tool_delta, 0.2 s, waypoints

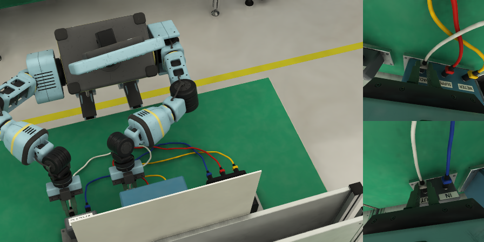R -355 1646 765, 14 89 -44, 96 0 29, 18. L -152 1648 828, 15 88 -45, 95 0 30, 18. Base. Camera 1712, 1 82 57, 100 -1 0

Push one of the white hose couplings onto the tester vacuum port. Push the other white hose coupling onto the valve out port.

R501500499500499500518 L500500499500499499518 B501500500
